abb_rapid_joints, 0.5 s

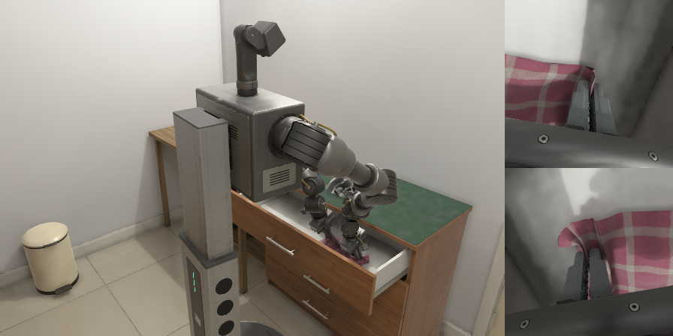R joints 59 4 -125 64 -31 -34 55, 522 -87 647, 40 2 -92, -91 -5 -40, 5. L joints 58 5 -125 66 -31 -41 61, 520 97 650, 46 3 -89, 89 4 46, 4. Torso joints 808. Base. Camera -562 -1012 1670, 48 77 -41, 85 -53 -2
T_ROB_R: MoveAbsJ [58.6,4.5,-125.0,64.2,-30.7,-34.3,55.2], vmax, fine, tool0;
T_ROB_R: g_MoveTo 4.9;
T_ROB_L: MoveAbsJ [57.8,5.3,-124.6,66.4,-30.8,-41.0,60.8], vmax, fine, tool0;
T_ROB_L: g_MoveTo 3.8;
Set_torso [807.5];
Set_base [0.0,0.0,0.0];

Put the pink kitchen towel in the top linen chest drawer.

T_ROB_R: MoveAbsJ [57.2,3.5,-125.0,60.9,-29.0,-34.2,54.9], vmax, fine, tool0;
T_ROB_R: g_MoveTo 4.1;
T_ROB_L: MoveAbsJ [56.6,4.7,-126.6,63.3,-25.8,-40.9,57.7], vmax, fine, tool0;
T_ROB_L: g_MoveTo 0.0;
